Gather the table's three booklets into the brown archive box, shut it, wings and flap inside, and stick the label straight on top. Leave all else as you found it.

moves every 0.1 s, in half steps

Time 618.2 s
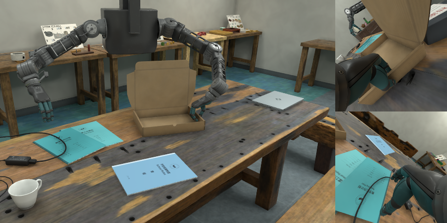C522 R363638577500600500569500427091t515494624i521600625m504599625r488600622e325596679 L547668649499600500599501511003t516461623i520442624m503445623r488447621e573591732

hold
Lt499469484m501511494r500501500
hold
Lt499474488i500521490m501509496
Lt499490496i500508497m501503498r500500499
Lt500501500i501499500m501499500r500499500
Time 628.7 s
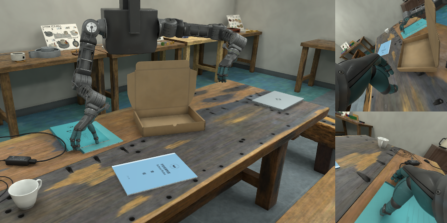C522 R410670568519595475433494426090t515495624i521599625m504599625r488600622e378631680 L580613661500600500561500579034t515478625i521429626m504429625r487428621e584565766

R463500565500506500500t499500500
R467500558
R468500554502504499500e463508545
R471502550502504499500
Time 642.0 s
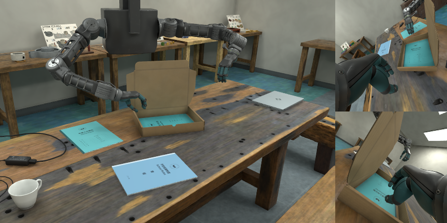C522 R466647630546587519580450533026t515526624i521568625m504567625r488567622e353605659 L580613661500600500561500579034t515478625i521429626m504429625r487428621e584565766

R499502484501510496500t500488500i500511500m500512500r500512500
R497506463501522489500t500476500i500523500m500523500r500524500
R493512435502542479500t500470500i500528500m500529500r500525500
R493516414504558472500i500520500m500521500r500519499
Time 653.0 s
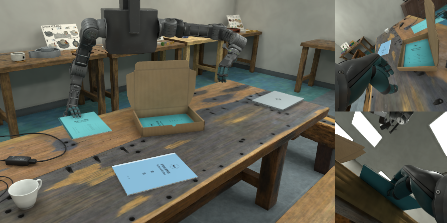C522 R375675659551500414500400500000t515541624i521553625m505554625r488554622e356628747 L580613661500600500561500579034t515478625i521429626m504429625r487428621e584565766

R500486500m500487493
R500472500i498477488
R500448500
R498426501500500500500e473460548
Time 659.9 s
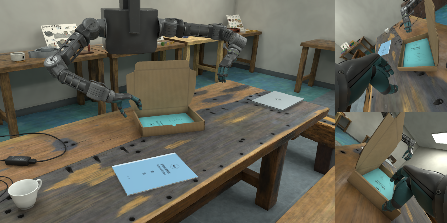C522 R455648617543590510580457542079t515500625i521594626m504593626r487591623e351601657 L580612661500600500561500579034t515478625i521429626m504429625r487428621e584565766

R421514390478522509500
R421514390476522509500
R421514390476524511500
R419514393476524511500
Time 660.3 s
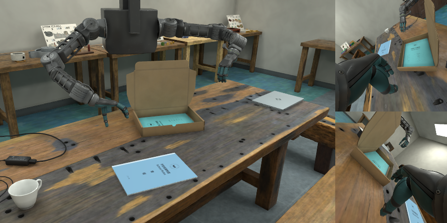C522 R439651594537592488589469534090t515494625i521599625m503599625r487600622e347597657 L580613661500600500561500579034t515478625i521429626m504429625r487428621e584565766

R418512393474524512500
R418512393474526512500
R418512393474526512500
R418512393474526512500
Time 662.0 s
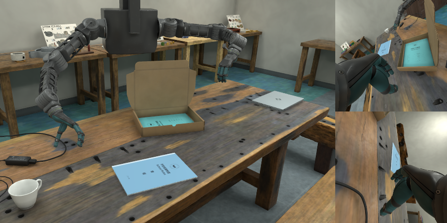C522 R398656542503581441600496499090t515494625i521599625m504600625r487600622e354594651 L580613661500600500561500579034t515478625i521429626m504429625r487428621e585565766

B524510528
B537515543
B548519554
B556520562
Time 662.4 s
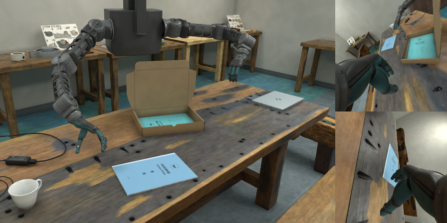C522 R431656528510581442599496510090t515494625i521599625m504600625r487600622e375594632 L598613666500600500552500585034t515478625i521429626m504429625r487428621e592565771

B561519567
B563516568
B560512565
B554508558
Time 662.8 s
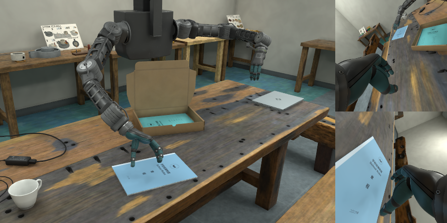C522 R490656508521581445596496529090t515494625i521599625m504600625r487600622e415594600 L628612676500600500535500594034t515478625i521429626m504429625r487428621e601565778

B544505548
R495502504 B532503535
B518501520
hold
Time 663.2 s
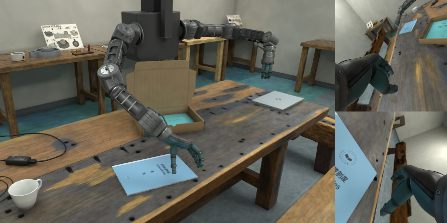C522 R524656501526581448592496539090t515494625i521599625m504600625r487600622e438594584 L642612683500600500524500597034t515478625i521429626m504429625r487428621e604565781

hold
hold
hold
hold
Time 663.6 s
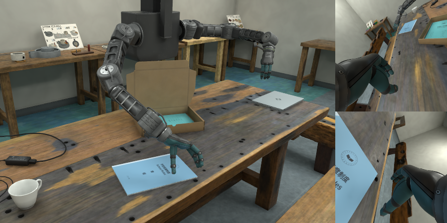C522 R522656502526581448592496539090t515494625i521599625m504600625r487600622e438594584 L641613684500600500524500597034t515478625i521429626m504429625r487428621e604565781

hold
hold
hold
hold
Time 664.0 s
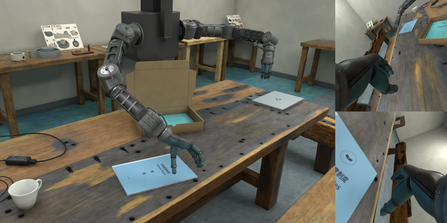C522 R523656501526581448592496539090t515494625i521599625m504600625r487600622e438594584 L641613683500600500524500597034t515478625i521429626m504429625r487428621e604565781

R500506494
R501518489498500499500
R502538493
R500556500
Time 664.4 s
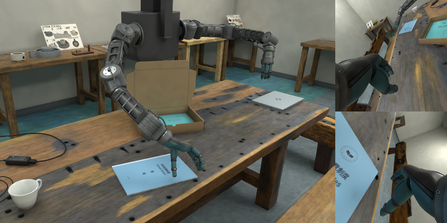C522 R523660500527580447592495539090t515494625i521599625m504600625r487600622e442596585 L642613683500600500524500597034t515478625i521429626m504429625r487428621e604565781

R495556506501500502500
R494542508
R495522506
hold
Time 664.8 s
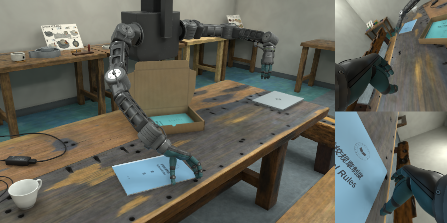C522 R522669501526581447592496539090t515494625i521599625m504600625r487600622e446599586 L642613683500600500524500597034t515478625i521429626m504429625r487428621e604565781

hold
hold
R500504500
R500510500
R501514502
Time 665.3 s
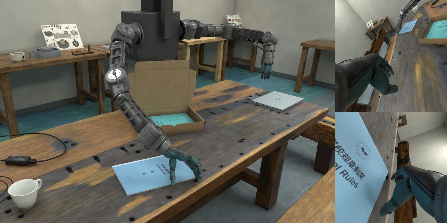C522 R522670501526581447592496539090t515494625i521599625m504600625r487600622e447599587 L641613683500600500524500597034t515478625i521429626m504429625r487428621e604565781

R499518502
R495520506
R493518512
R492516521501496502500
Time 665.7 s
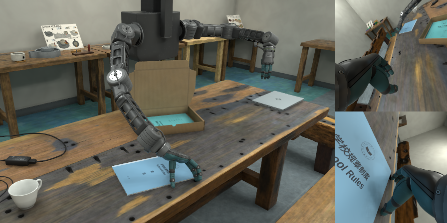C522 R522672502527580447592496539090t513494625i520599625m504600625r487600622e447600587 L642612683500600500524500597034t515478625i521429626m504429625r487428621e604565781

R488514537502492501500t502500500i502500501
R485512555502484501500t504500500
R480512571501476502500t505501500
R477512582501470502500t506501500
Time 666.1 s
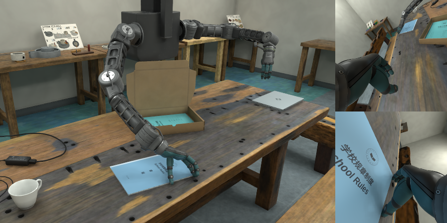C522 R520673510532580449588496548092t512493624i518601625m504600625r487600622e436602588 L642612683500600500524500597034t515478625i521429626m504429625r487428621e604565781

R470514588502466501500t506502500i504498500
R465514590502464501500t507502501i504498501
R459514592502464501500i505498501
R454514591503462503500t508503501
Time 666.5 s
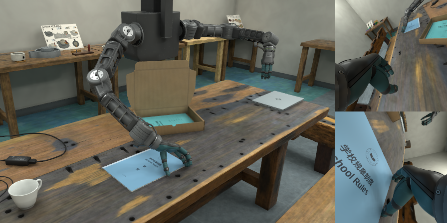C522 R514673527543580458574496567092t512493624i519600625m504600625r487600622e422601591 L642612683500600500524500597034t515478625i521429626m504429625r487428621e604565781

R449514587501462504500i506497500
R444514584501462504500t508503501
R437514582503464503500t508503501
R431514577503464503500i506498501
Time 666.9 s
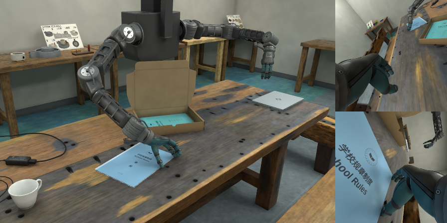C522 R505672543551580469555496583091t514494624i520599625m504600625r487600622e411598593 L642612683500600500524500597034t515478625i521429626m504429625r487428621e604565781

R428514574502462501500i506498501
R425514569501462502500t508503501
R422514566501462504500
R418514560501462504500
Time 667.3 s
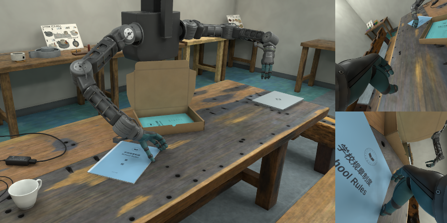C522 R491672555558580483533496594090t515494624i521598625m504600625r487600622e402592595 L642612683500600500524500597034t515478625i521429626m504429625r487428621e604565781

R414512555501462504500t507503501
R412512548501464504500i506499500
R410512542501464504500
R415512536501466504500
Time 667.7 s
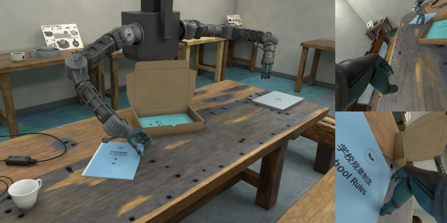C522 R475672564560580498509496600090t516495624i521599625m504600625r487600622e397586596 L642612683500600500524500597034t515478625i521429626m504429625r487428621e604565781

R418510531501468504500i505499501
R422510526501470504500i505500501
R427510520501472504500
R438510515501478502500t506502501i504499500
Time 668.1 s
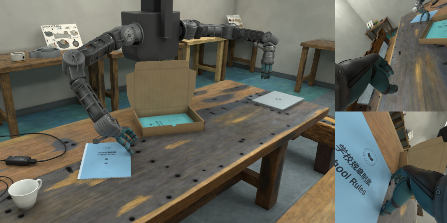C522 R461672569559580510488496599090t516495624i523600626m504600625r487600622e394582596 L642612683500600500524500597034t515478625i521429626m504429625r487428621e604565781

R453510512501484502500i503499500
R469510509499490502500
Rt506503501
R491508505i503499501
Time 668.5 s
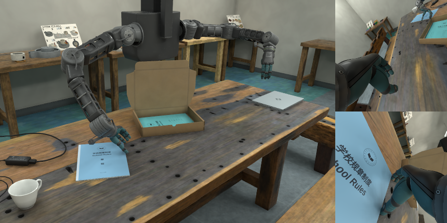C522 R455672570558580514481496598090t516494625i522599625m504600625r487600622e393580596 L642612683500600500524500597034t515478625i521429626m504429625r487428621e604565781

R493508504501498502500
Rt505503500
Rt501503500i500499500m501499500
R497504505t500508501i499496500m501497500
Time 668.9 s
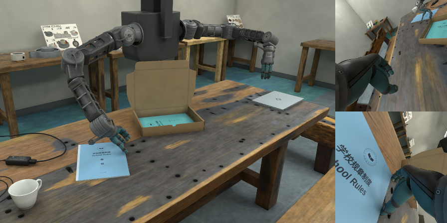C522 R455672570558580515480496598090t515494624i521599626m504599625r487600622e393580596 L642612683500600500524500597034t515478625i521429626m504429625r487428621e604565781

R501498504t500512502i499493500m500496500
R509482495501504502500t501508502i500496501m500498501
R513462481499510502500t501499500i500502500m500501500
R509452455499526502500t500491498i501506499m500503500
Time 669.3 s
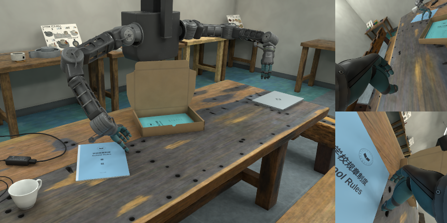C522 R456669569557581513483496599079t515502626i521595627m504597626r487600622e393578596 L642612683500600500524500597034t515478625i521429626m504429625r487428621e604565781

R498456423499548504500t500492498
R486466398500568506500
R481474381499580504500
R478480371499586502500
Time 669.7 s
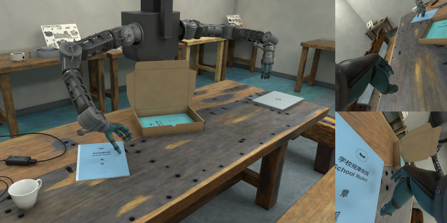C522 R454661549554583488527496596090t515495624i521600625m504599625r487600622e391573596 L642612683500600500524500597034t515478625i521429626m504429625r487428621e604565781

R475482370500588500500
R474488372499588498500
R472496375498586494500
R470514386496582495500
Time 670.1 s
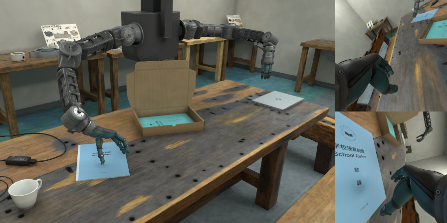C522 R448658521538583459578495563090t515495624i521600625m504599625r487600622e391573596 L641612683500600500524500597034t515478625i521429626m504429625r487428621e604565781

R466540402495578497500
R468556428494564502500
R475556458495544504500
R485538479497524503500
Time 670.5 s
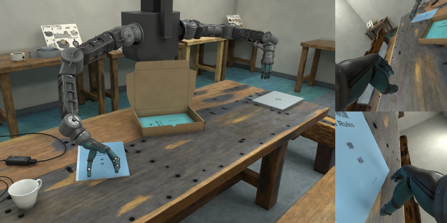C522 R441667505516582445597496523090t515494624i521600625m504599625r487600622e393580596 L642612683500600500524500597034t515478625i521429626m504429625r487428621e604565781

R494520494
R499506498498502501500
hold
hold
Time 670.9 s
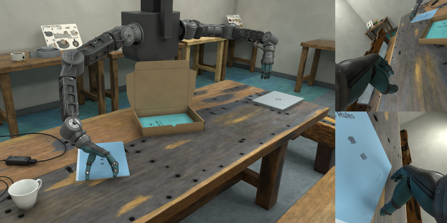C522 R440670504514581443598496518090t515494624i521600625m504599625r487600622e393582597 L641612683500600500524500597034t515478625i521429626m504429625r487428621e604565781

hold
hold
R502504499
R504510499
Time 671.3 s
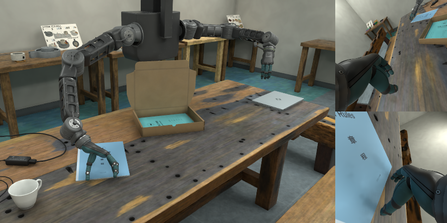C522 R441670504514581443598497519090t515494624i521600625m504599625r487600622e394582597 L641613683500600500524500597034t515478625i521429626m504429625r487428621e604565781

R508516498
R510518497499498498500
R507516502
R503516510i500499500
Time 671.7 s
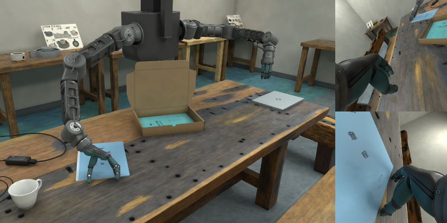C522 R442672503515581443598495519091t513494624i520600625m504599625r487600622e396585596 L641612683500600500524500597034t515478625i521429626m504429625r487428621e604565781

R497514526
R492512544501498502500t503501501
R486510565501496502500t504501501
R481510577501494502500t505501501
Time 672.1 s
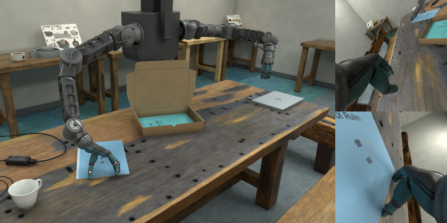C522 R441673511516580442598496521091t512494624i518600625m504599625r487600622e391580598 L642613683500600500524500597034t515478625i521429626m504429625r487428621e604565781

R479512588501492502500t506501501i504498501
R478512594502492501500t507501501
R478512599502490501500
R476514599502490501500t508501500i505497501
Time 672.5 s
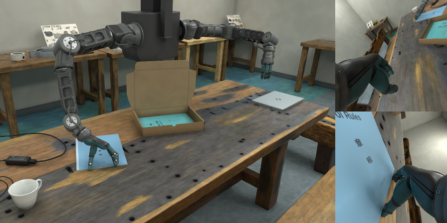C522 R437673528519580443596496526091t512494624i518601625m504599625r487600622e388565598 L641613683500600500524500597034t515478625i521429626m504429625r487428621e604565781

R472512600502492501500t508502500
R470512601502494501500t509502500i506496501
R468512600503492503500t510502501
R466514600503492503500i506496501
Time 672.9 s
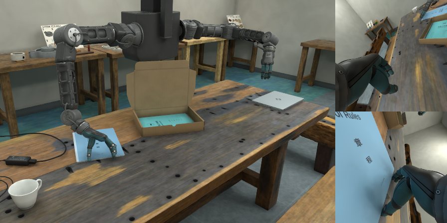C522 R432673545522580444595496531091t513494624i520600625m504599625r487600622e392552594 L642613683500600500524500597034t515478625i521429626m504429625r487428621e604565781

R466514600503492503500t510502501
R464514601502492501500
R463514599503492503500t510502501i506497501
R463512599505492503500i506497501
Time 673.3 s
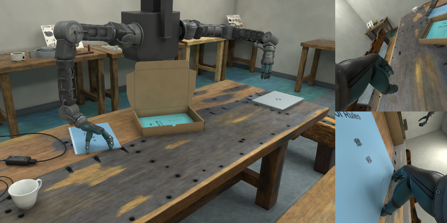C522 R426673563525579445593496536091t514494624i520600625m504599625r487600622e393547594 L642613683500600500524500597034t515478625i521429626m504429625r487428621e604565781

R461512600505492503500t511502501
R461512598503492503500
R460512596503492503500i506496501
R460512596503492503500t511503500
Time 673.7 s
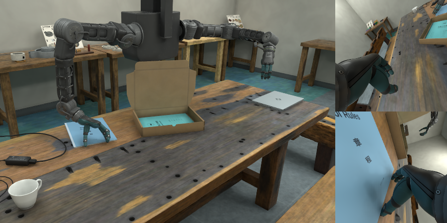C522 R419673580528580446591496541091t514494624i521600625m504599625r487600622e393545594 L642613683500600500524500597034t515478625i521429626m504429625r487428621e604565781

R459512592503494503500
R462512587503494503500
R463510578502494501500
R467510571502494501500
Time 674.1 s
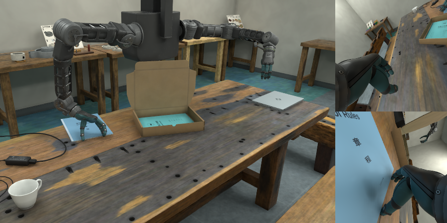C522 R412673594530579447590495544089t515495624i522599625m504599625r487600622e392547595 L642613683500600500524500597034t515478625i521429626m504429625r487428621e604565781

R475510556t510502501
R482510539503498503500i505497501
R489510524
Ri504497501
